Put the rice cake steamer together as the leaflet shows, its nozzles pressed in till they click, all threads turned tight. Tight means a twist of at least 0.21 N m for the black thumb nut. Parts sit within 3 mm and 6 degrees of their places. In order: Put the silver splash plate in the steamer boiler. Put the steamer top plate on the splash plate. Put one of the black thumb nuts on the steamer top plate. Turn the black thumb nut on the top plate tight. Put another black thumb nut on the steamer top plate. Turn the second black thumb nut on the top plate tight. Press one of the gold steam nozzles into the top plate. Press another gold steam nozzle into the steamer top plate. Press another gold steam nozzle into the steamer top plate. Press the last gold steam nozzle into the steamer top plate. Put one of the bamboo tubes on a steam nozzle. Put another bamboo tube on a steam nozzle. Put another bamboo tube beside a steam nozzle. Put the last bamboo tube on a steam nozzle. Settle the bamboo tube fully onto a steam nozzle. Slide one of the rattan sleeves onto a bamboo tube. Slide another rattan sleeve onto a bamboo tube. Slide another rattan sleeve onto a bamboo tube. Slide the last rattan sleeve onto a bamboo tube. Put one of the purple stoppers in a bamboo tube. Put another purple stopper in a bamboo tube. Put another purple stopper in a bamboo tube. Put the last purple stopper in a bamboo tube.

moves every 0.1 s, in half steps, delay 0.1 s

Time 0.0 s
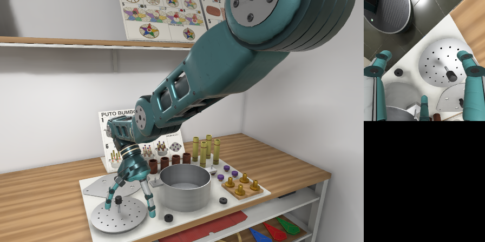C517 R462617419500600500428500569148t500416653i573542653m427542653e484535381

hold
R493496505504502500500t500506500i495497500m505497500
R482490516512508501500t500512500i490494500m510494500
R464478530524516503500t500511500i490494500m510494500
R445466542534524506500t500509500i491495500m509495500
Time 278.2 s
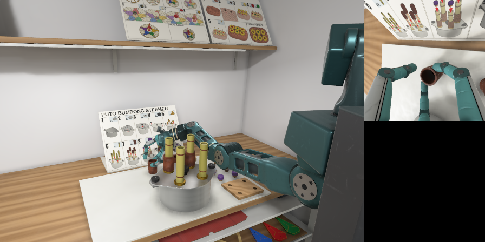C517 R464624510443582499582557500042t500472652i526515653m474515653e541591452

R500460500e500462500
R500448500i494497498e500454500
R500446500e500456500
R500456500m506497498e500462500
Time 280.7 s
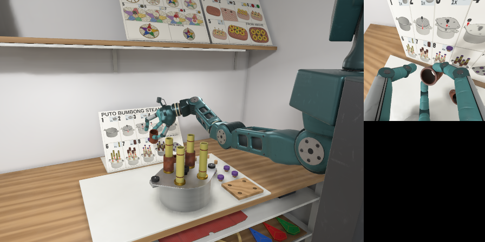C517 R464592520438573529578552535041t500472652i526515653m475515653e542571452

R504460521538492502500
R504462521538492502500
R504460519538492504500m510494496
R504456515536492504500
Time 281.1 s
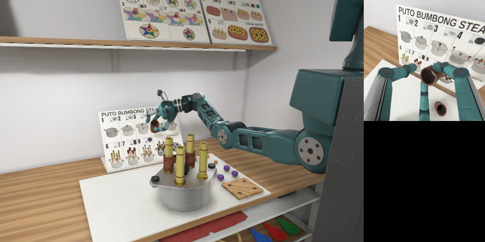C517 R465583526435562544575540553041t500472652i525515653m474515652e543572452

R503456512536492502500
R503454510538492502500
R503454508538492502500i490494496
R505454507538494502500
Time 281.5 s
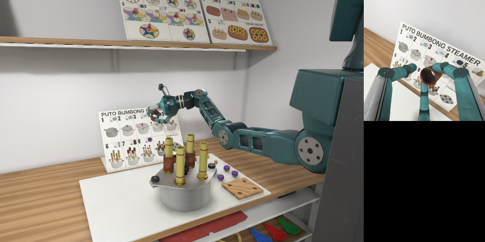C517 R466572529431546555570525567041t500472652i525515653m475515652e544572452

R506454505538494502500
R504454502536492502500
R504452500536492502500
R506450499538494502500i489494496m511494496
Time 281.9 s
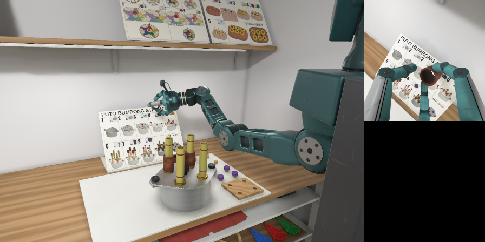C517 R466562530427529562566505575041t500472652i525515653m475515652e545573453

R507454495538494502500
R507454493538494502500
R505454490538494502500
R505454487538492500500m511493497
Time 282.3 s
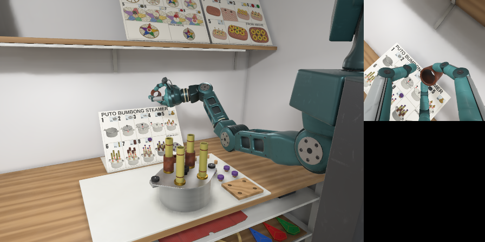C517 R468551529424509564562484576041t500472652i525515653m475515652e546574453

R506454485538492500500
R508454483538494502500
R508458481536494502500m512493496
R508460479536494502500
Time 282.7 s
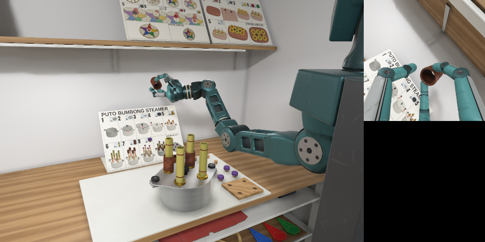C517 R469540526421490560559463572041t500472652i525515653m475515653e547575453

R507458477538494502500m512493495
R507460475538494500500
R509462473538494500500i488493496
R509462471538494500500
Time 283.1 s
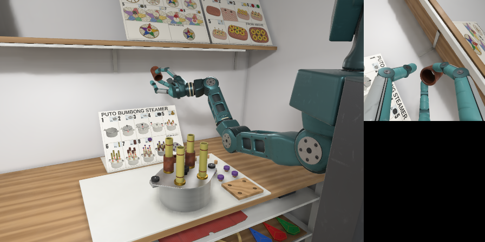C517 R470531520418474551556444561041t500472652i525515653m475515653e548576453

R510466467538494500500
R510468465538494500500i488493495m512493495
R510470465538494500500
R510472465538494502500
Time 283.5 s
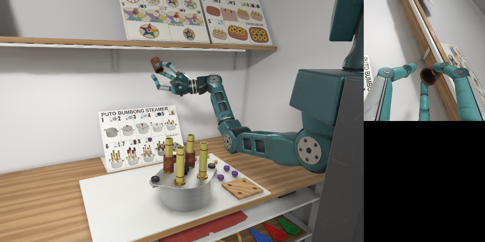C517 R472523513416461538553428545041t500472652i525515653m475514653e549576453

R510474463536494500500
R510478461536494500500
R510480461538494500500i487493495m512493494
R510482461538494500500
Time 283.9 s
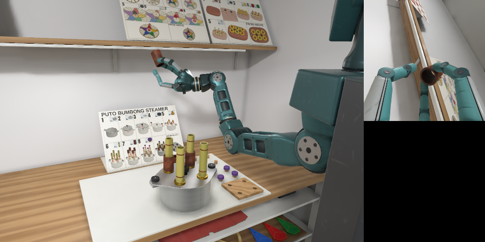C517 R475517504415452522552418525041t500472652i525515653m475514653e550577453

R513482459538494500500
R513486459538494500500
R513488459538496500500
R513492457536496498500
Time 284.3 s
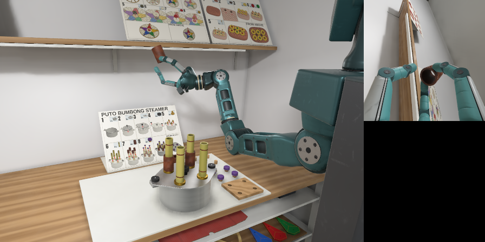C517 R477513495414449503551414503041t500472652i525515653m475514652e551578453

R513494457536494498500m512493495
R510496463532494499500
R504498480518496500500i487492494
R501500494
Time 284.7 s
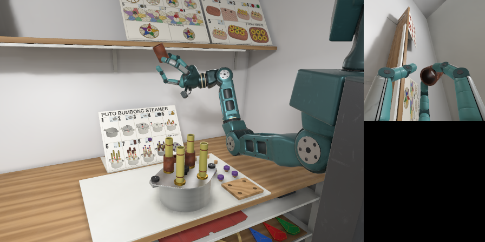C517 R480512485414451487551416481041t500472652i525515653m475514652e552579453

R500500500502500500500
R500500500
Rm513493496
hold
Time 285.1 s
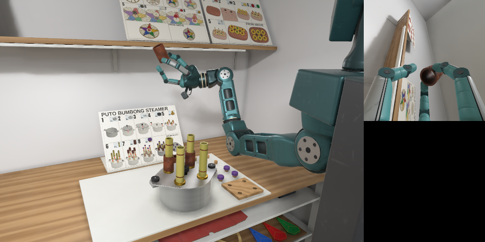C517 R480512485414452485551416479041t500472652i525514652m475515652e552579453

Ri487492495
R500498500
Rm514492495
hold
hold
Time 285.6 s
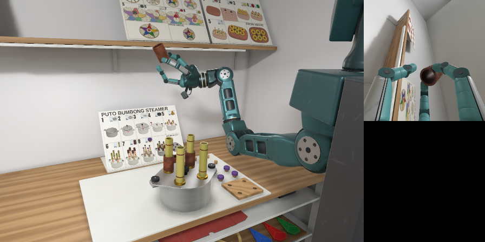C517 R480512485414452485551416479041t500472652i525514652m474515653e552579453

R506500483516498500500
R512500465530496499500
R515502459536494498500
R515506459538494498500
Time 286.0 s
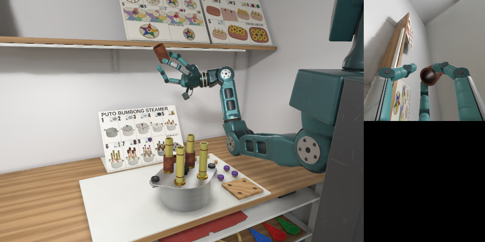C517 R481512481414454478551419470041t500472652i525514652m475515653e552579453

R515508459538494498500m514492494
R512510461538494498500
R512512463538494498500i486492496m515492494
R514514465536496498500
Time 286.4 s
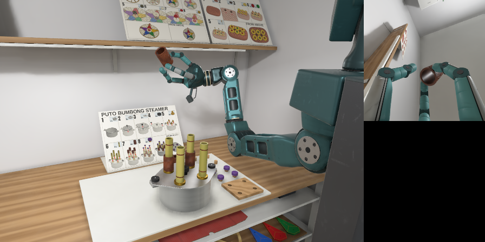C517 R484514471415464463551430450041t500472652i525514652m475515653e553580454

R516516468537496496500
R516518468537494496500
R513518469536494498500i486492494
R513520469536494498500
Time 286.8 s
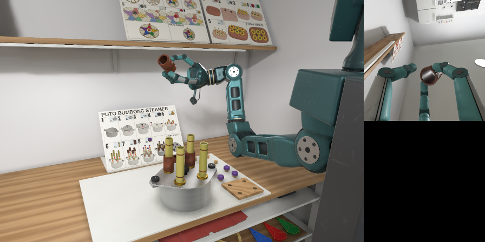C517 R487518464415479451552445434041t500472652i525515653m475514653e554580454

R515520471537494496500
R515522475537494496500
R515522477535496496500i486492494
R514524479535496496500
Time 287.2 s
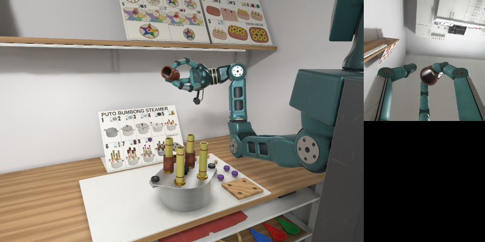C517 R490523457417495444553464424041t500472652i525514653m475514653e555581454

R514524479535494496500
R516524482535494496500i486492493
R516524484535494496500
R515524488533496496500
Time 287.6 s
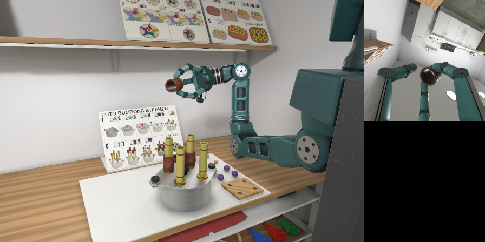C517 R493529453419513442555483418041t500472652i525514653m475514653e556581454

R513524489531496495500m515491494
R513524491531496495500
R515524492531494495500m515491493
R515524492530494497500
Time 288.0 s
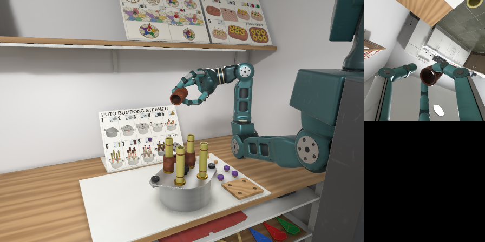C517 R497535450422530445558501418041t500472652i525514652m475514653e556582454

R513522493528496497500
R513518495525496495500
R512516497523498494500
R510516499523498496500i485491494
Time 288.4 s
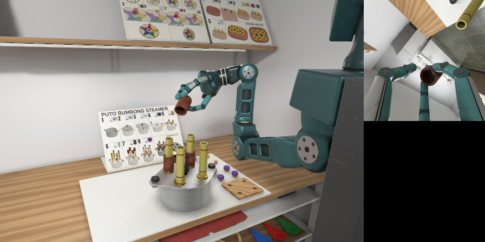C517 R500540449425544451561516422040t500472652i525515652m475514652e557583454

R510516499523498496500
R512516499523496496500
R512516499523496496500
R510516499523496496500m515491494
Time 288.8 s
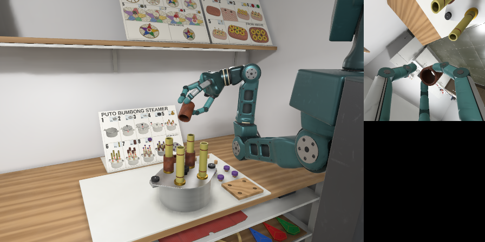C517 R502544449427554458563528427040t500472652i525515652m475514652e558583454

R510514501521496496500
R508512501517498496500
R508508501513500495500
R506506501508500497500i484491494
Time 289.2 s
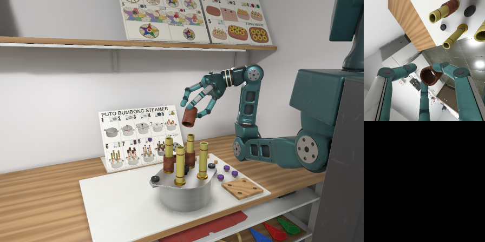C517 R505547450430562465565537434040t500472652i525515652m475514652e558584453

R506506503508500497500
R506506503508502497500
R506504503508502497500
R506504501508500499500
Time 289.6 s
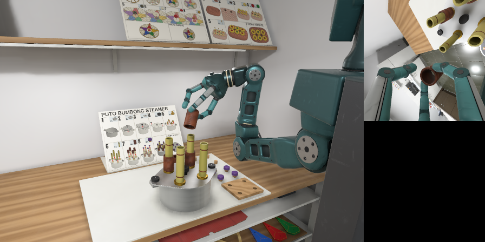C517 R506549450431566470566540436040t500472652i525515652m475514652e558584453

R506506501508500499500
R506506503510500497500
R504506502510500497500
R504506502510498497500
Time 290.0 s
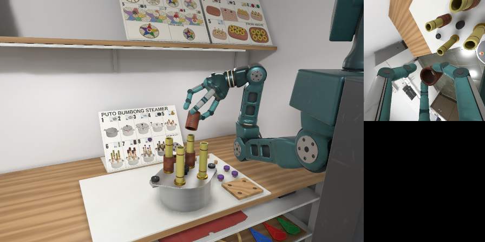C517 R507550451432569475566543438040t500472652i525515652m475514652e558584454

R506506503510498497500i483490494
R506506503510498497500
R506504503510498497500
R504504500510498499500
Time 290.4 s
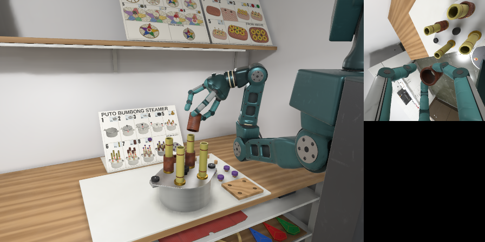C517 R508552451434572479568546443040t500472652i525514653m475514652e558584453

R502502500506498499500
hold
R500500500
hold
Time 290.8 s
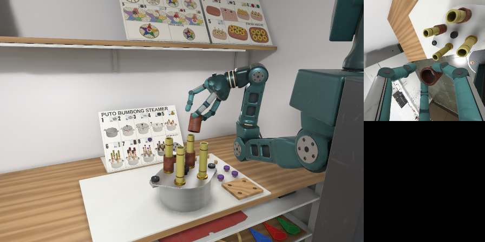C517 R509552452435574482569548446040t500472652i525514653m475514653e558584453

hold
R504502500504498500500i484491493
R506506503510496499500
R506506503512496497500
R504504500510496497500i484491492
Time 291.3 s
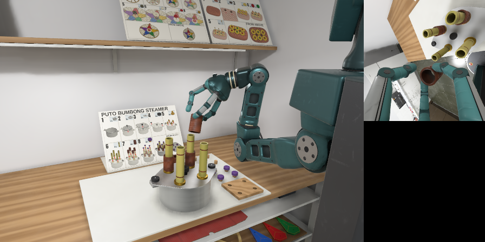C517 R509553452435574484570550449040t500472652i525514653m475514653e559585453

R504504500508498499500
R504504502502502500500
R504502502496506500500i484491493
R502502502494510499500
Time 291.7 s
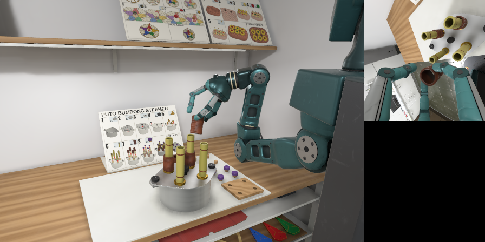C517 R510554452436576487571552452040t500472652i525514652m475515653e559585453

R502502500492512499500
R502500500492512499500m516491493
R500500500492512501500
R502500500494512501500
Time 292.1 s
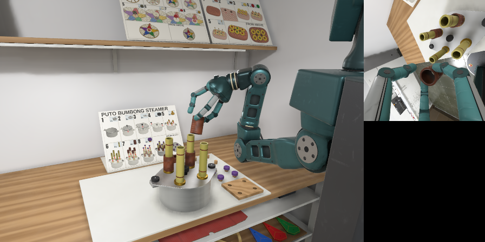C517 R511554453435576488567549444040t500472652i525514652m475515653e559585453

R502502500494512499500
R502500502494512499500
R502500502494510499500
R502502502496508500500
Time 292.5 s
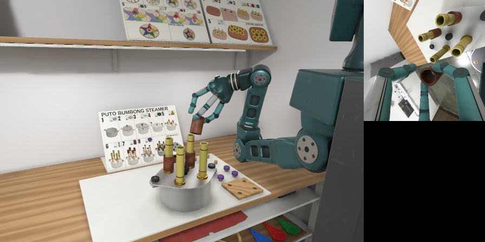C517 R511554453434575491561546435040t500472652i525514652m475515653e558585453

R500502502498506500500m517490493
hold
R500500502500502500500
R502500502
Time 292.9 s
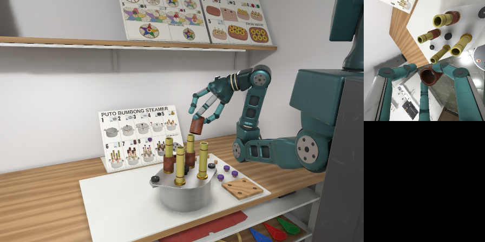C517 R511555453434575492558544432040t500472652i525514652m475514653e558585453

hold
hold
Ri484491494
hold
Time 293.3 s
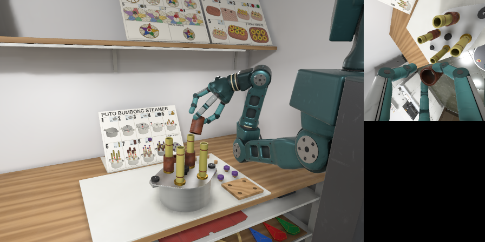C517 R511555454434575492558544432040t500472652i525514652m475514653e558585453

hold
R500500500502498498500
R500500500504496496500m517490492
R502500500506496497500
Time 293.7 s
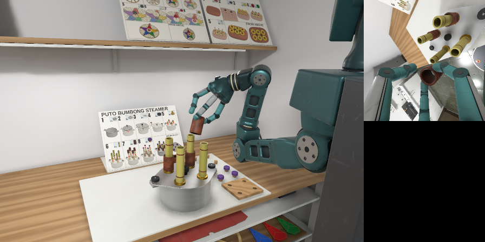C517 R511555454435575493559545433040t500472652i525515653m475514653e558585453

R502500502506496497500
R502500502506494497500i483490493
R500502500506492497500m516491493
R500502500508492497500
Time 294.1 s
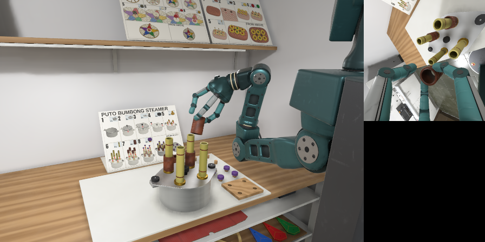C517 R512555454437577494563546437040t500472652i525515653m476514652e557584453

R502500500508492497500
R502500500506492497500
R502500502506492499500
R502500502506490499500i483490492
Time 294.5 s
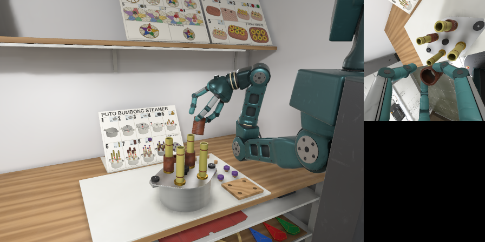C517 R512555454439579494567548444040t500472652i525515653m475514652e557584453

R502500502506490497500
R502500500504490496500
R502500500504488498500
R502500502506488499500
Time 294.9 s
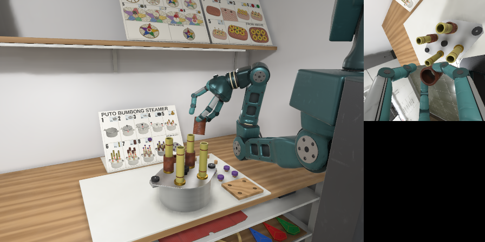C517 R512555454441581493573549452040t500472652i525514652m475514652e558583454

R502502502506488499500
R502500502504488498500i482490492
R500500500504488498500
R500500500504486498500
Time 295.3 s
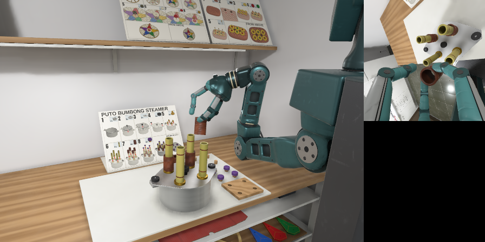C517 R513555455443582491577550460040t500472652i525514652m475514652e559583454

R502502502504484498500
R502502502504484498500
R502500502504486498500
R502500502504486498500
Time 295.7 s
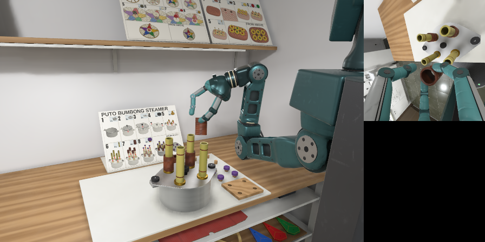C517 R513556455445583487582550471040t500472652i525514652m475514652e560583454

R502500502502484498500
R500500502502482500500
R502502502502484500500
R502508500502486498500
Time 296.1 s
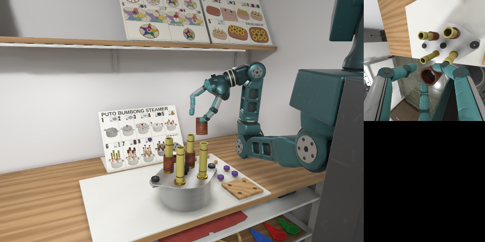C517 R513556455448583482585550483040t500472652i525514652m475514652e560582455

R502512500500486498500
R500514500500490500500
R500512502
R500508500
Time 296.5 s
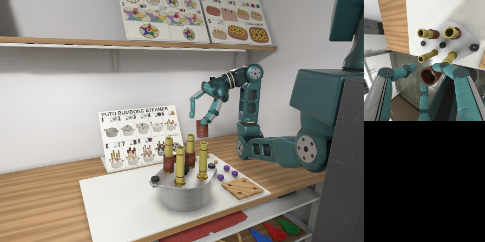C517 R514559455450584479586549490040t500472652i525514652m475514652e561583454

hold
R500500500
hold
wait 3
R500496500
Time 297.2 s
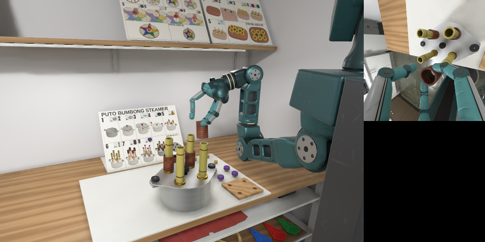C517 R514559455450584479586549490040t500472652i525514652m475514652e561584454

R500490500i482489492e500488500
R500480500e500478500
R500468500e500468500
R500458498e500458502
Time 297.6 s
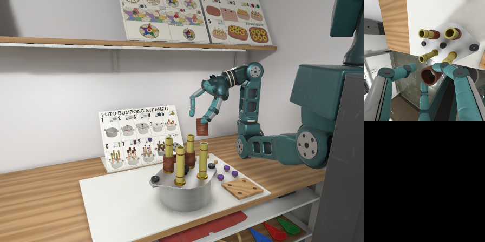C517 R514556456450584479586549490040t500472652i525514652m475514652e561582454

R500450498e500450504
R500454500e500454502
R500456500m515491493e500456500
R500460500e500458500
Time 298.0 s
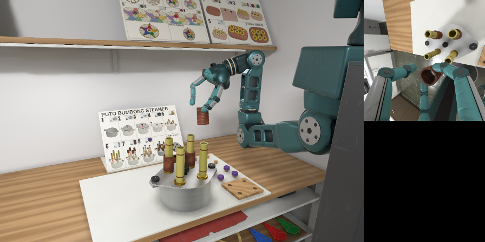C517 R514546455450584479586549490040t500472652i525514652m475514652e561572455

R500460500e500458500
R500458500e500458500
R500458500e500456500
R500458500m516491493e500458500
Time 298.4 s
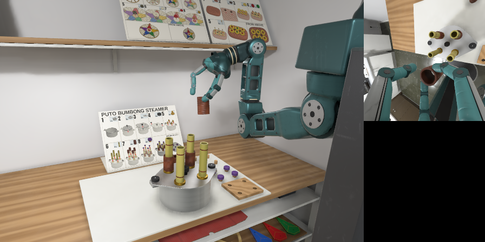C517 R514536455450584479586549490040t500472652i525514652m475514652e561563455

R502460500e500460500
R502460500e500460500
R500460500e500460500
R500460500e498460500
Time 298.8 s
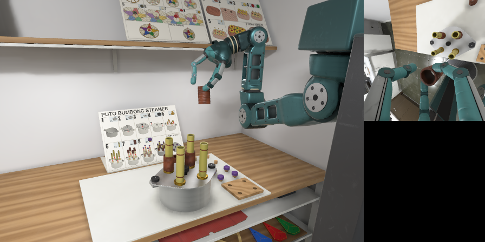C517 R514527455450584479586549490040t500472652i525514652m475514652e561554455

R500462500e500460500
R500462500e500462500
R500464500e500462500
R500462500e500462500
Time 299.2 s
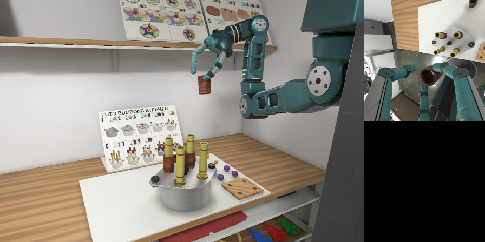C517 R514519455450584479586549490040t500472652i525514652m475514652e561545455

R500462500e500462500
R500466500m517490493e500466498
R500474500e501474494
R500484500
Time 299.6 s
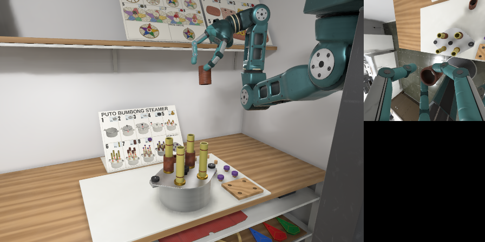C517 R514511455450584479586549490040t500472652i525514652m475514652e561537455

hold
R500500500
hold
hold
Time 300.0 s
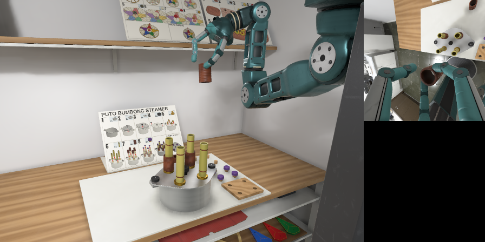C517 R514510455450584479586549490040t500472652i525514652m475514652e561535454

hold
R490506503500504500500
R479514508498512500500
R462528514496522500500
R450538519494530499500
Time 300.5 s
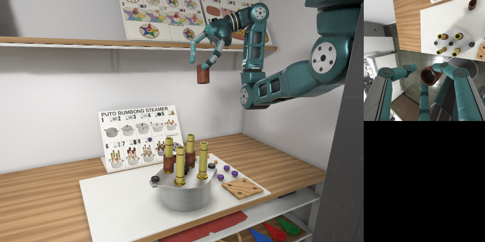C517 R512512456449584480586549486040t500472652i525514652m475514652e559537453

R445546520494536499500
R450550519496538498500
R456550517498538498500
R462550514498540498500
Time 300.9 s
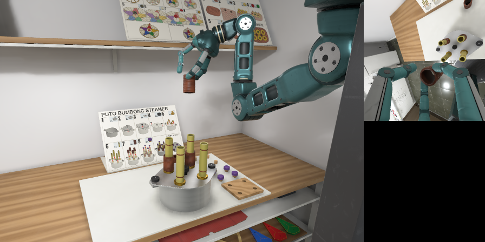C517 R500521461446584490580547463040t500472652i525514652m475514652e552546446

R471550511500540496500
R477552510501538494500
R485552508501538494500i482490491
R493550505503538494500
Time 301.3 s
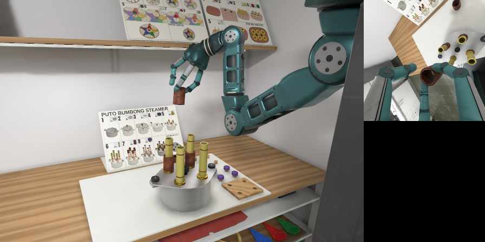C517 R494533464448585505567545441040t500472652i525514652m475514652e545555435

R502548502505538494500
R508546499505538492500
R517544496507538491500i483490492
R523540494507538491500m518489492
